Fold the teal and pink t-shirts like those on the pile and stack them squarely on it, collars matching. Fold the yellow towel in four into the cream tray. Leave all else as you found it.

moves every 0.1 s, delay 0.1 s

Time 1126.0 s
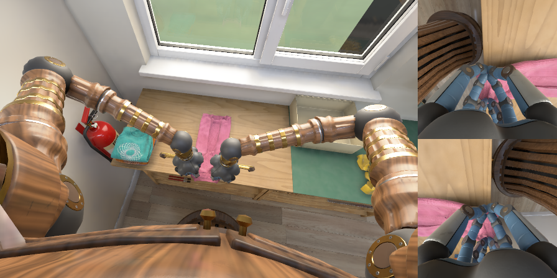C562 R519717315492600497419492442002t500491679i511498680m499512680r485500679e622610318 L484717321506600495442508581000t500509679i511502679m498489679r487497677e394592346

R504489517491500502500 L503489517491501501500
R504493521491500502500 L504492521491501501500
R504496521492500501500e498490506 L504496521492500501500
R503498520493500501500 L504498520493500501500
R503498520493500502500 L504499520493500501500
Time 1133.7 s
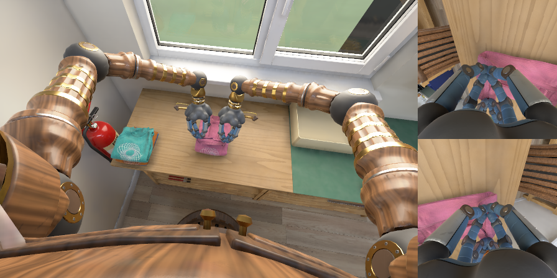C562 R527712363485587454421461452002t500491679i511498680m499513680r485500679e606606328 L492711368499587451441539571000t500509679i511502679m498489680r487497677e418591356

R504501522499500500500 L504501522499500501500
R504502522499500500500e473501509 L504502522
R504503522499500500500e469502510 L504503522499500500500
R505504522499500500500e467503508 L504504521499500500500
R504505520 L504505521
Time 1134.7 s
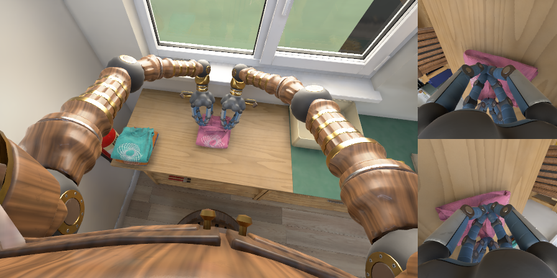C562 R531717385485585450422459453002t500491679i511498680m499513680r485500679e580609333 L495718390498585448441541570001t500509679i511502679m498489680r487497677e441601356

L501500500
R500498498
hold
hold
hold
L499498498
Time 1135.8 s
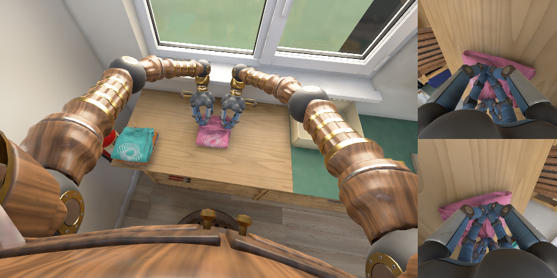C562 R531718386485586451422459453002t500491679i511498680m499513680r485500679e578609334 L495718391498586449441541570001t500509679i511502679m498489680r487497677e442602356

hold
hold
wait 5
R501501500 L500501501
R501503502 L500503503
R501504502 L501505503
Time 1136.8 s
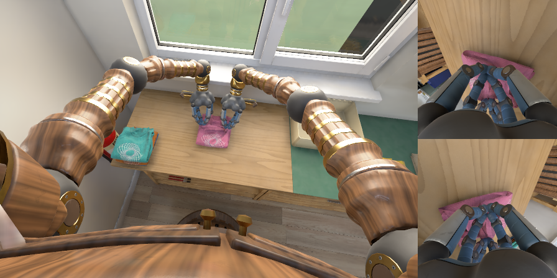C562 R531719386485586451422459453002t500491679i511498680m499513680r485500679e577610334 L495719392498586449441541570001t500509679i511502679m498489680r487497677e443603356

R501504502501500500500 L500505503501500500500
R502505502 L500505502
R502504501502500500500 L500504502
R501502499 L500502501501500500500
hold
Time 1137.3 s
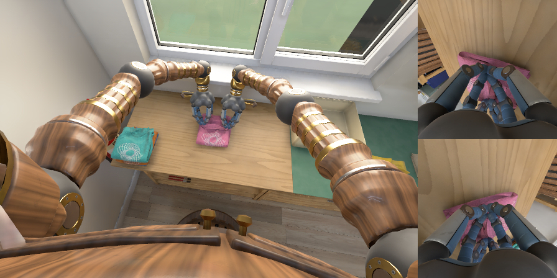C562 R532722389485586452422460453002t500491679i511498680m499513680r485500679e568612333 L495722394499586449441540570001t500509679i511502679m498489680r487497677e448606354

hold
hold
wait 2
R501497495
R501496494
R501497495
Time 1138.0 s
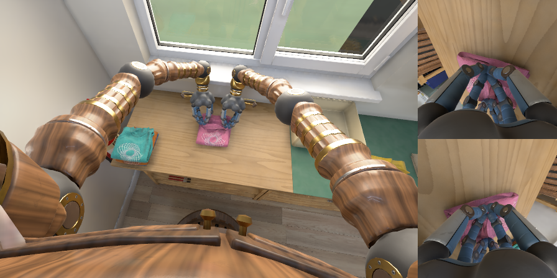C562 R532722389485587452422460452002t500491679i511498680m499513680r485500679e569612333 L496722395499586450441540570001t500509679i511502679m498489680r487497677e448606354

hold
hold
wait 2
Rt500524483i464502472m501462472r534500475 Lt500477484i465498473m502536473r529503479
Rt500510491i483502486m501480485r519500487 Lt500492492i482498485m502518485r514503489
Rt500490498i505502496m501503496r498500497 Lt500510499i506498497m502495497r495503499
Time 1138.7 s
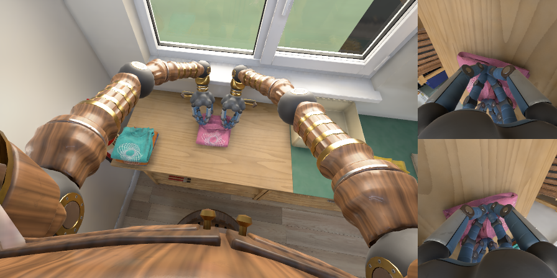C562 R531722389485587452422460452002t500491679i511498680m499513680r485500679e570611333 L495722395499586450441540570001t500509678i511502679m498489679r487497677e448606354

Rt500485501i515502499m501514499r488500500 Lt500514502i515498500m502485500r487502503
Rt500483501i516502500m500516500r487500501 Lt500518502i516497501m502482502r485502504
Rt500489501m500513502 Lt500511501r490501503
Rt500496500i505500501m500505501r496500501 Lt500504500i504500501m500495501r496500501
Ri501500501m500500501
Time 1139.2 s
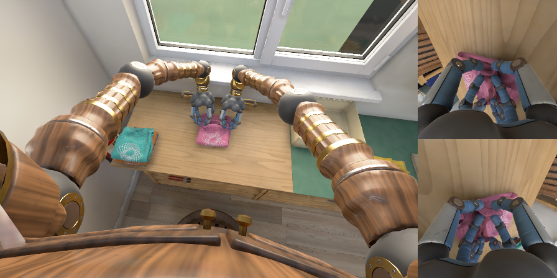C562 R532722389485587452422460452035t500473679i527500678m500528678r473500678e570611333 L495722395498586450441540570036t500528679i528500678m500472679r473500679e448606354

Rt500501500 Lt500499500m500501500
Ri499500500m500499500r501500500
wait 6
R501498498501500500500 L500499499502500500500
R501498499504500499500 L501498500504500500500e499495502
R501497501507500498500 L501498502507500499500e490490504
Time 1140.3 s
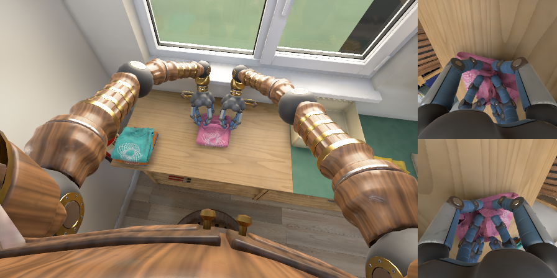C562 R532722389485587453422461452034t500473679i527500679m500527679r473500679e570611333 L496722395498587451441539571035t500527679i527500679m500473679r473500679e447605355

R502497503510500498500 L502497505510500498500
R503497506513500498500e528490501 L502498506512500498500
R503498508514501498500e526488500 L502498509514499498500
R502499510514501499500 L501499511515499497500
R502499512515501499500 L502499512515499497500
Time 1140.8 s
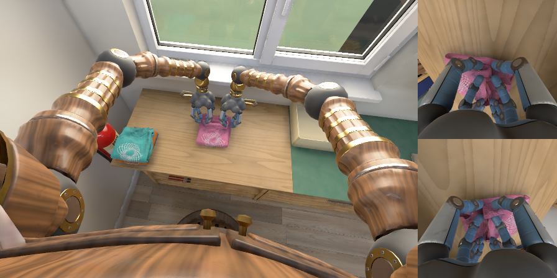C562 R533722395489596476420477445034t500473679i527500679m500527679r473500679e591605333 L496722401502597474442522578035t500527679i527500679m500473679r473500679e433595358

R503498512514501498500 L502498512514500498500
R503495511511500498500 L502495510511500498500
R502491508509500499500 L501491508509500498500e494489502
R503487505507500499500 L499487506507499498500e493487502
R504485502505500500500 L499484503505499498500
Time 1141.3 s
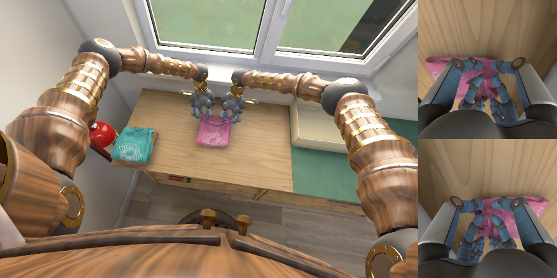C562 R534719401492600495419491442034t500473679i527500679m500527679r473500679e598601333 L497720407505600492442509581035t500527679i527500679m500473679r473500679e427590358

R504486498503500501500e510491500 L497485500503500499500
R506486497502500501500 L495487499502500499500
R507486497502500501500 L493487499501500498500
R508487496 L491487498501500498500
R508488494501500501500 L491488497
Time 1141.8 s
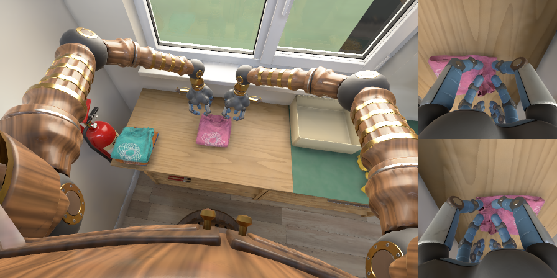C562 R537711401491600501419493442034t500473679i527500679m500527679r473500679e608593332 L494711408509600498442507581035t500527679i527500679m500473679r473500679e418581358

R508490493 L492489496500500499500e493494499
R507492494501500501500 L493491496500500499500
R505494496 L495494497
hold
hold
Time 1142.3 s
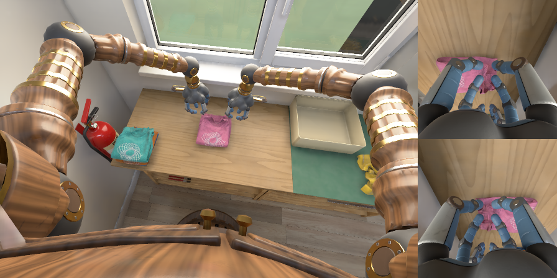C562 R540708399490599502419493442034t500473679i527500679m500527679r473500679e613592330 L491708407510599498442507581035t500527679i527500679m500473679r473500679e414578358

hold
hold
hold
R500499499
R500500501
hold
